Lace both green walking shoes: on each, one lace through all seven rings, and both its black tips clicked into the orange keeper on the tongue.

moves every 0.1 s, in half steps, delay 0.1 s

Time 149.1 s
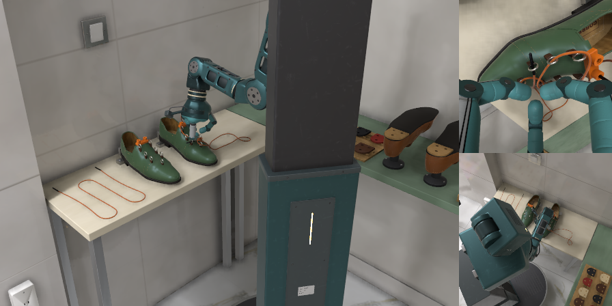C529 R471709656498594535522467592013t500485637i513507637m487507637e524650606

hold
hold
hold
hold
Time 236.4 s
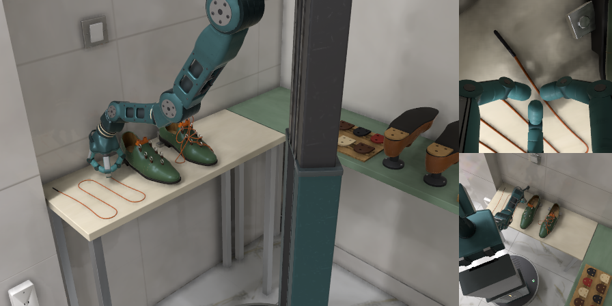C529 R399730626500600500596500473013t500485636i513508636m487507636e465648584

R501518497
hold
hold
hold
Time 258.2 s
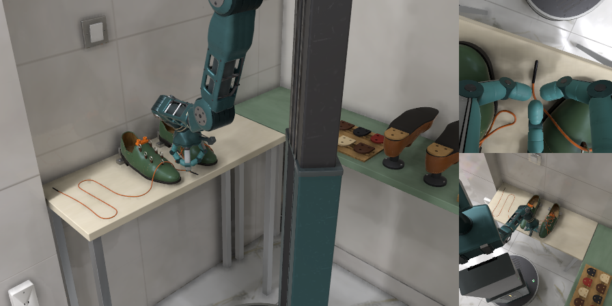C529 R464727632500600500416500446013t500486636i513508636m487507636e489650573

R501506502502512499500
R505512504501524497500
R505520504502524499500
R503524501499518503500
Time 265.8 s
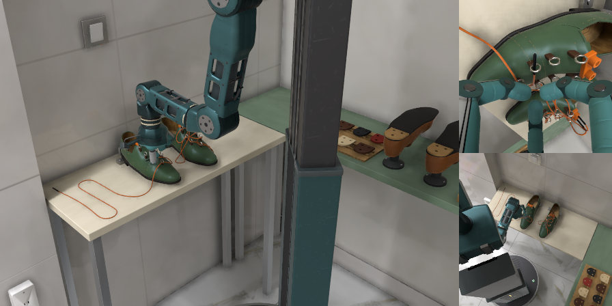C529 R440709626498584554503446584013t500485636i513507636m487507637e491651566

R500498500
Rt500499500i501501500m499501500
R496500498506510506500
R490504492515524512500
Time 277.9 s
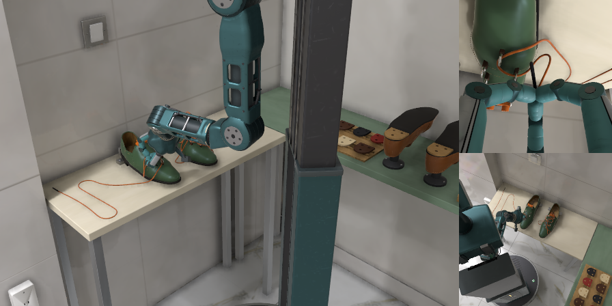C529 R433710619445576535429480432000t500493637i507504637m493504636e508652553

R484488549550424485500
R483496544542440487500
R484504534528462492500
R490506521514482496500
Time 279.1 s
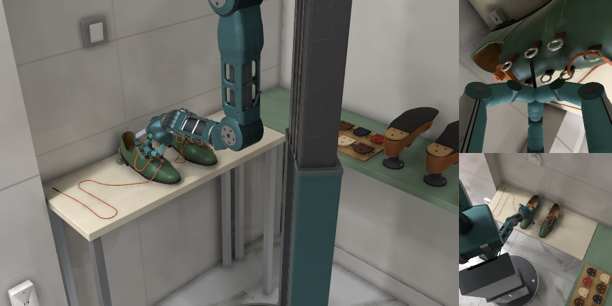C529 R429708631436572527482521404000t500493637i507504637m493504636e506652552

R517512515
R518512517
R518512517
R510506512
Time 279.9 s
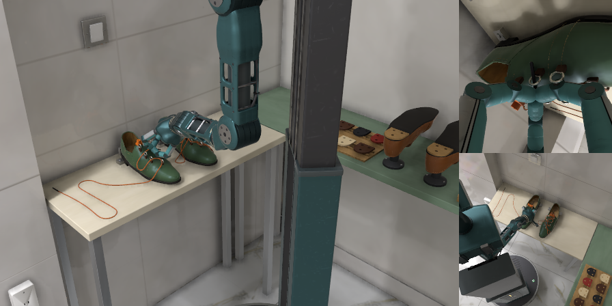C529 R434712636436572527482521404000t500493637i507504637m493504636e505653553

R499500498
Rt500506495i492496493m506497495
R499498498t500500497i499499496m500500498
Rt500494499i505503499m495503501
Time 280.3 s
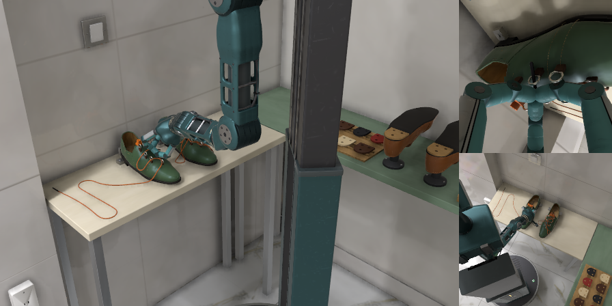C529 R434712635436572527482521404000t500493637i507504637m493504636e505653553

R507490496t500493500i506504500m494503502
R513482491t500494501m495503502
R520476490
R520478490
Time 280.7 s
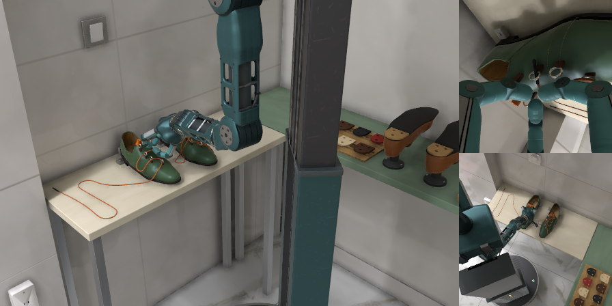C529 R435710635436572527482521404011t500486637i512507637m488507637e506652551

R513486494
R503494498
hold
hold
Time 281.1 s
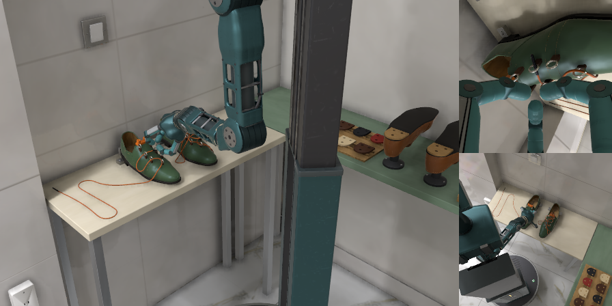C529 R438707633436572527482521404014t500485637i513507637m487507637e508652548

hold
hold
hold
hold
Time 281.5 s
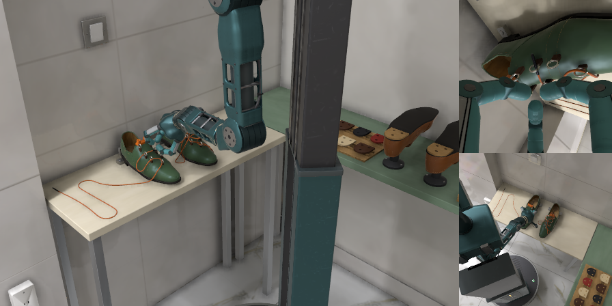C529 R437707633436572527482521404014t500485637i513507637m487507637e508652548

hold
hold
R505502508488508500500t500499500i501500500m499500500
R512504518473516499500
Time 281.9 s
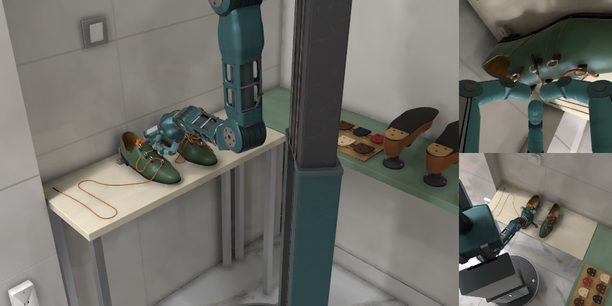C529 R437707633436572527482521404014t500485637i513507637m487507637e508652548

R516510532444522498500
R515518538419524500500
R511520536403526498500
R511520528402526492500
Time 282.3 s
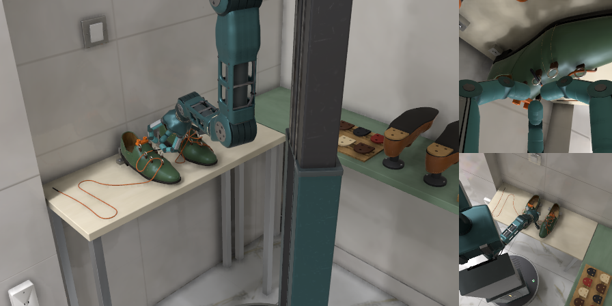C529 R440709638439579509469486406015t500484637i514508637m486508637e501653559

R510514520413526480500
R509512513428524470500
R504512507442524461500
R497514499457524456500
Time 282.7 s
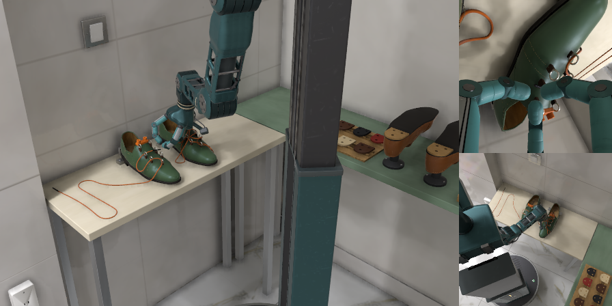C529 R442713642446579471449441437015t500484637i514508637m486508637e490645587

R488518493473520458500
R484518486485512474500
R486514485
hold
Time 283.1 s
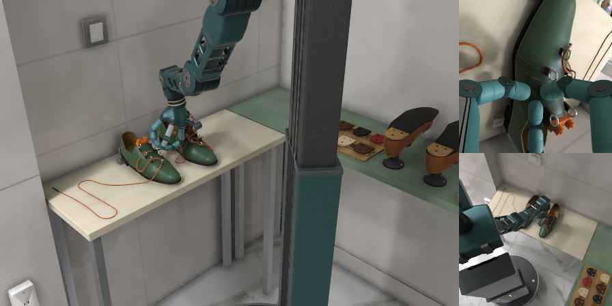C529 R441716641461583459427445459015t500484637i514508637m486508637e479635602

Rt500504500i496498500m504498500
Rt500505500i495497500m505497500
Rt500505500
Rt500505500i495497500m505497500
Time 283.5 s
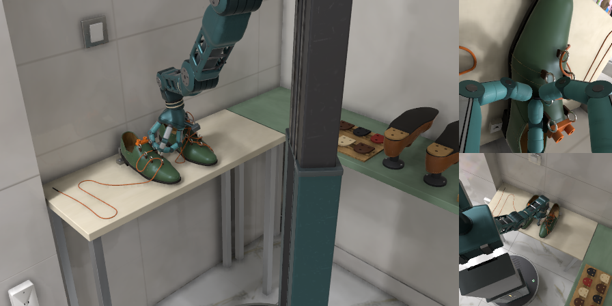C529 R440717640461583459427446459009t500487637i511506637m489506637e478635602

Rt500505500i495497500m505497500
Rt500505499i499499499m503499499
Rt500503497i495497495m505497495
hold
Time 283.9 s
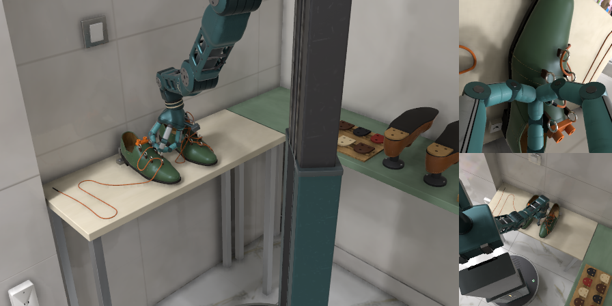C529 R440717640462583459427446459001t500492637i508505638m492504638e478635602

R501500502501500497500t500503497i493496495m507496495
R510502508506498491500t500504498i493496496
R516504514510498486500
R520506516511498484500
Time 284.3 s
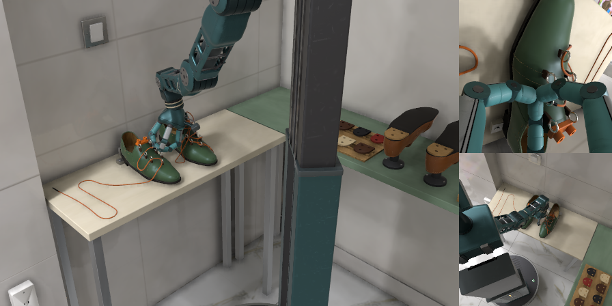C529 R441717640464584460425448458000t500492636i508505638m492504638e478634602

R518506517510498486500
R511504510506498491500
hold
hold
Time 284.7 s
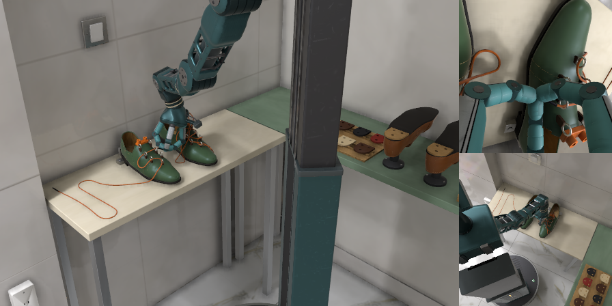C529 R445718643472590466422458454000t500493637i508504638m492504638e477634602

hold
R512498497501512494500
R529496493502528489500
R546496482506544484500
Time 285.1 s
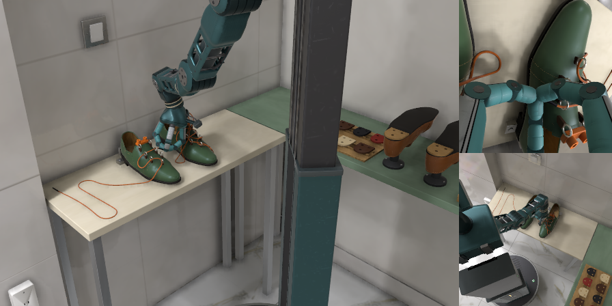C529 R445718643473590466420460456000t500493637i508504638m492504638e477635601

R556498473508554483500
R562504467510556486500
R563508469511552491500
R561514470511546495500
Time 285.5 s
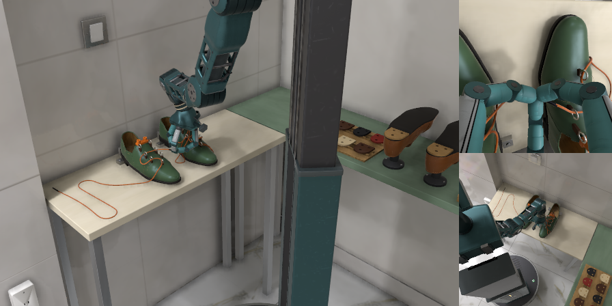C529 R456718639474595481406471485000t500493637i508504638m492504638e484643590

R563518471512542497500
R561522473512538500500
R561522473511534502500
R560524471512532504500
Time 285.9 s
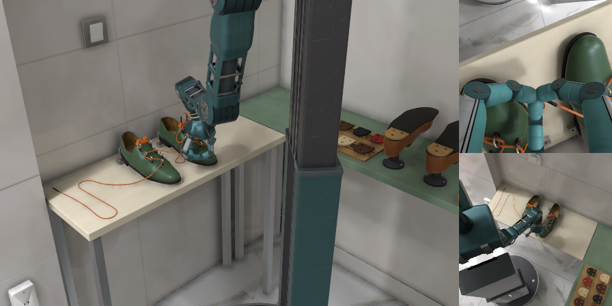C529 R469721634472596498404473512000t500493637i508504638m492504638e493649577

R554526470511534502500
R530522473506538494500
R500516481499542487500
R466514496494534483500
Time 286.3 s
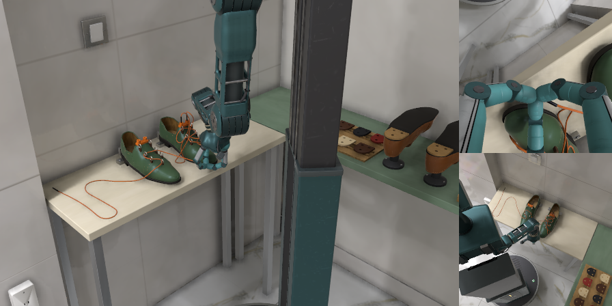C529 R479726628473596511410471533000t500493637i508504638m492504638e499652567

R448514508490522485500
R448518512492512491500
R465522508t500503498i495497496m505497496
Rt500501500i498499499m502499499
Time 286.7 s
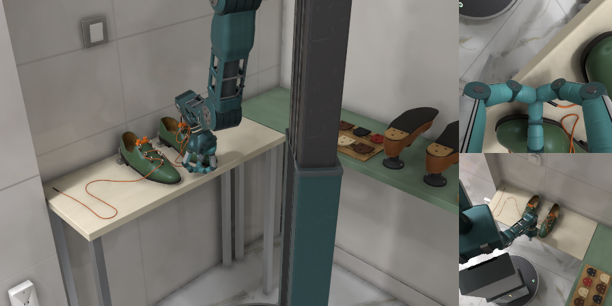C529 R471730629485598511416482550000t500493637i508504638m492504638e493650575

R497504499t500499500i501500500m499500500
R500500500500500500500t500498500i501501500m499501500
Rt500498500i502501500m498501500
Rt500496499i503502499m497502499
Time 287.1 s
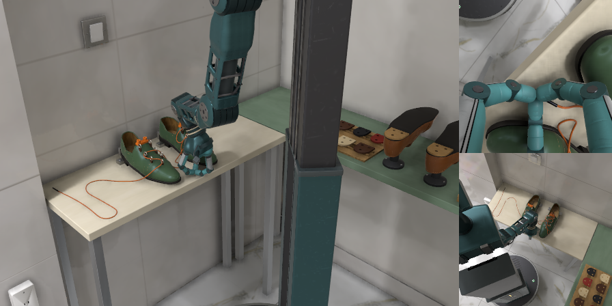C529 R469731629485598510416482551003t500491637i509505638m492505638e492649577

R500500500t500495500i505503499m495503499
Ri503502499m497502499
hold
Rt500499500
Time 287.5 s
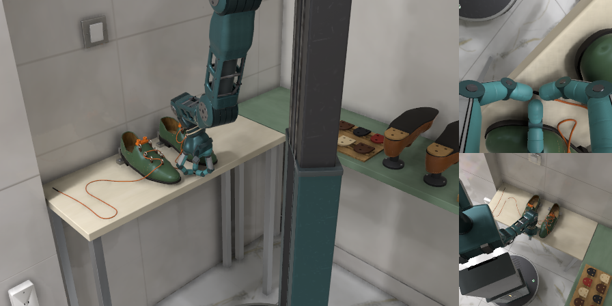C529 R469732629485598510416482551012t500486637i513507637m487507637e492649577

hold
hold
R498486504500492500500
R496474505501480497500
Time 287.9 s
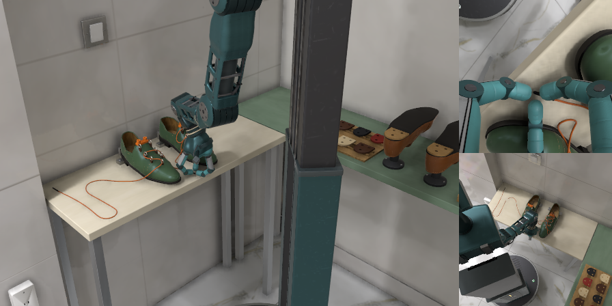C529 R469731629485598510416482551013t500485637i513507637m487507637e492649577

R487478509499444491500
R480490513499410484500
R473494517499390479500
R474494515500392478500
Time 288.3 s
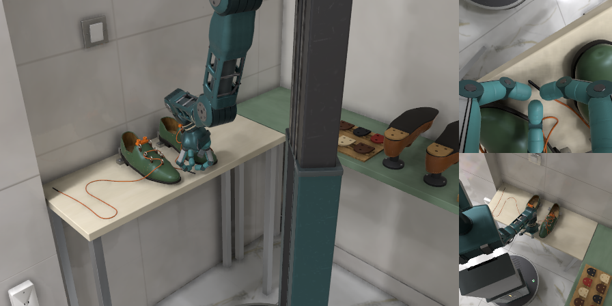C529 R467728631488599505402487518013t500485637i513507637m487507637e489649577

R474496512500412481500
R483500506500438488500
R491502504500466496500
hold
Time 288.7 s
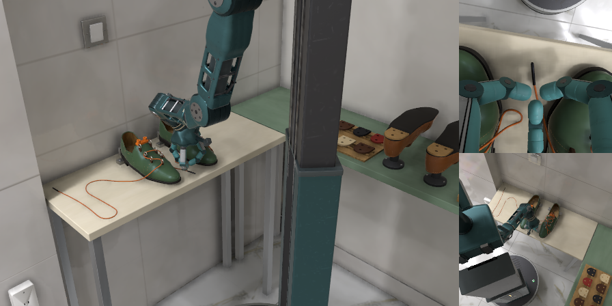C529 R462727633500600500410500456013t500485637i513507637m487507637e486648577

hold
hold
hold
R501508502499504498500
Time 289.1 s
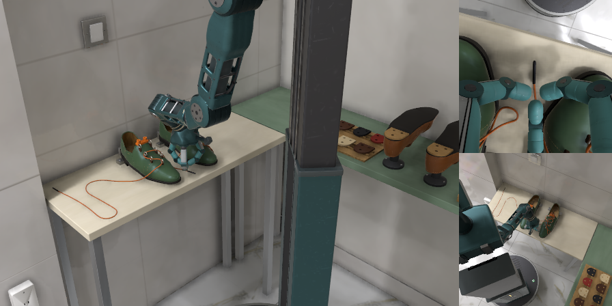C529 R462727633500600500413500452013t500485637i513507637m487507637e486648576

R503516501499508498500
R504522502500506500500
R503524501
R501520502
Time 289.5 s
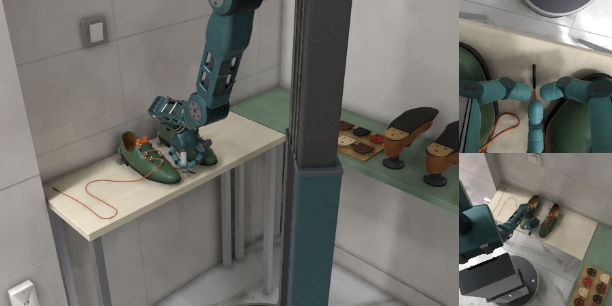C529 R463730633500600500411500455013t500485637i513507637m487507637e485648578

R500514500
R500508500
hold
hold
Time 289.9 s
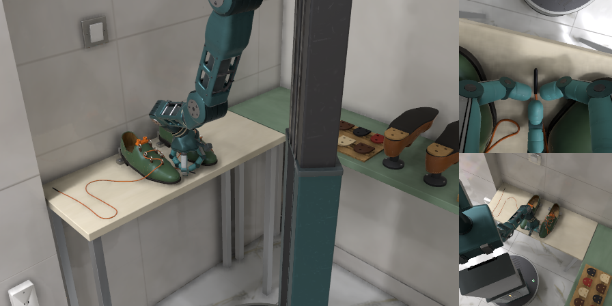C529 R462733634500600500411500455012t500485637i513507637m488507635e484647579

Rt500503500i497498500m501499502
Rt500505500i495497500m503498502
Rt500505500m503498501
Rt500505500i495497500m503498501
